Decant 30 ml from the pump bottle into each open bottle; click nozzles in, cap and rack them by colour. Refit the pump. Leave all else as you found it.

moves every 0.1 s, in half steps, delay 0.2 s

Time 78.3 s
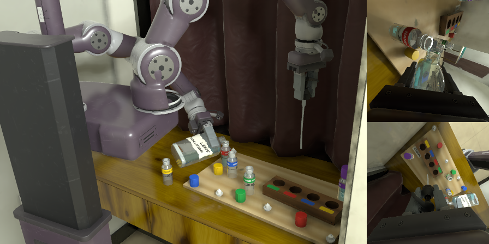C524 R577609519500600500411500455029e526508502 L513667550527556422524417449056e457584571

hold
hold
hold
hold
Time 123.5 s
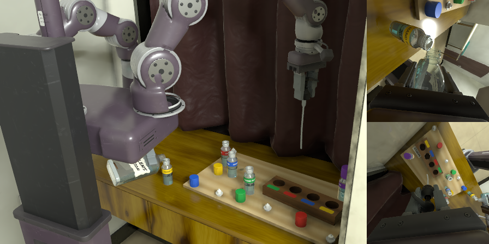C524 R577609519500600500411500455029e525509501 L462670530527556422532418452056e444569575

hold
hold
hold
hold
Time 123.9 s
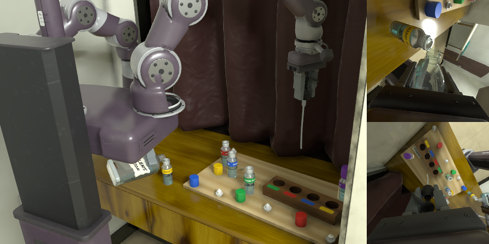C524 R577609519500600500411500455029e525509501 L462670530527556422532418452056e444569575

hold
hold
hold
hold
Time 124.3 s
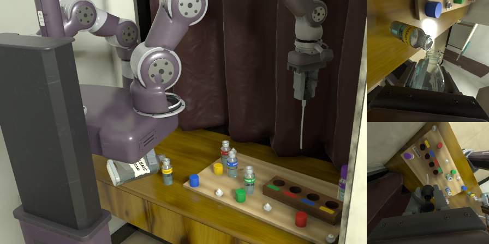C524 R577609519500600500411500455029e525509501 L462670530527556422532418452056e444569575

hold
hold
hold
hold
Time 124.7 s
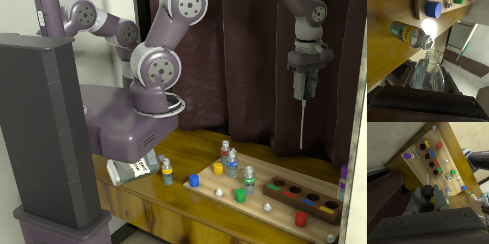C524 R577609519500600500411500455029e525509501 L462670530527556422532418452056e444569575

L496486500503504493500
L495470503504508488500
L498446508506510480500
L506422513508510474500
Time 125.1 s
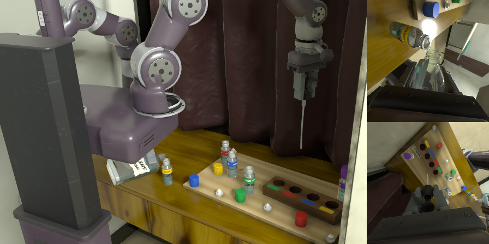C524 R577609519500600500411500455029e525509501 L462668530527556422528418451056e444568575

L517400520511508472500
L524390525510506470500
L531404528511506468500
L534426529510504466500
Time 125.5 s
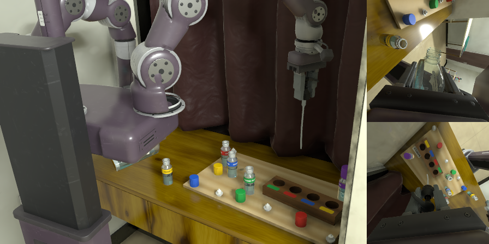C524 R577609519500600500411500455029e525509501 L464651534533557425510419443056e440552574

L536450532512504465500
L533470531513504467500
L529484529512504469500
L528492527510502470500
